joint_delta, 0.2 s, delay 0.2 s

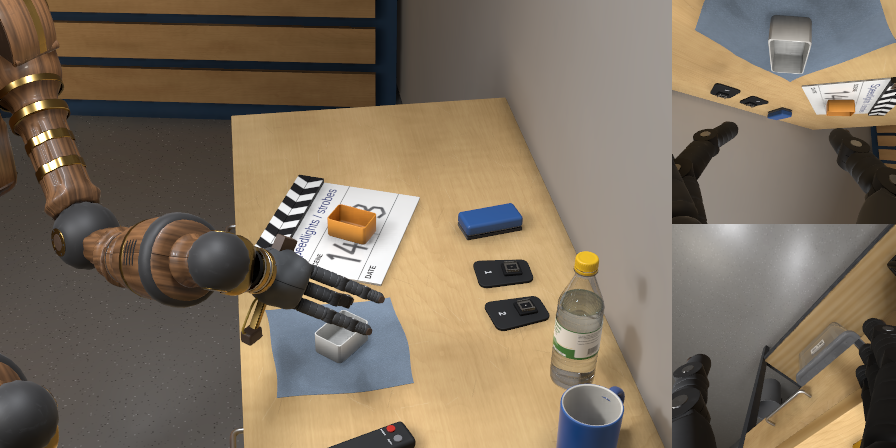R joints 53 0 62 0 -114 -90, 699 -236 95, 0 0 -100, 0 100 0, 126, tips 0 -75 145, 23 74 147, 0 74 147, -23 74 147. L joints 42 -16 73 -68 -110 -17, 645 279 147, 0 77 -64, -100 0 -1, 80, tips 0 50 145, 23 -102 129, 0 -48 147, -23 -100 131. Torso joints 795. Camera 1464 -640 1122, -53 62 -58, 77 64 -2

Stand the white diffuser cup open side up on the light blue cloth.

done
